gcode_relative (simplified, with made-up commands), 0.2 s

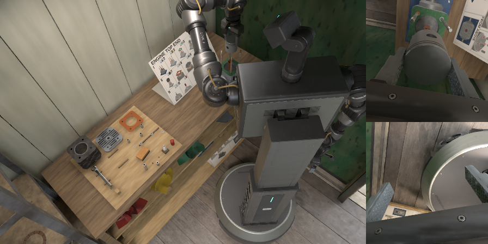R 107 -323 537, 0 0 -100, -97 26 0, 110. L 547 135 1164, 0 0 -100, 74 67 0, 62. Base. Camera -634 320 2332, 52 6 -85, -3 -100 -9

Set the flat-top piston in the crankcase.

T2 G91 G1 X0.1 Y-0.7 Z-20.0 A0.0 B0.0 C-0.5 S53.0
